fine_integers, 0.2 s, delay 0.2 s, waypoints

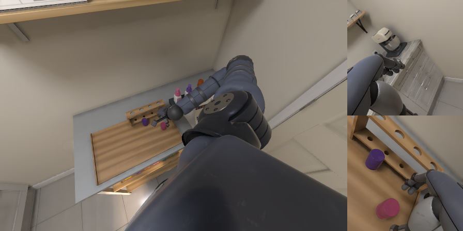R 369 -336 90, -1 0 -100, 93 -36 -1, 68, tips 15 6 124, 24 88 126, 6 88 126, -10 40 66, -21 39 60. L 429 419 391, 32 11 -94, -88 -32 -34, 96, tips 15 12 123, 21 -106 124, 4 -106 125, -13 -107 122, -28 -104 102. Base. Head -54 55. Camera 93 -58 706, 34 -46 -82, -81 -59 0
36933,-33593,8966,-25873,-17734,51,6771,1453,555,12410,2379,8826,12587,637,8827,12553,-989,3965,6616,-2144,3882,5981,42919,41948,39073,-23254,16335,-2919,9600,1507,1199,12309,2109,-10566,12423,397,-10619,12530,-1255,-10691,12154,-2814,-10437,10222,0,0,0,-9419,9608

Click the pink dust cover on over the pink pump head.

37348,-33156,6053,-25895,-17683,38,4198,1459,1960,12460,2380,7616,12589,636,7296,12560,-993,3973,6621,-2123,3875,5984,42893,41941,39017,-23228,16369,-2860,9600,1506,1197,12309,2111,-10564,12424,397,-10617,12530,-1256,-10692,12153,-2815,-10436,10223,3,-6,4,-9270,9586
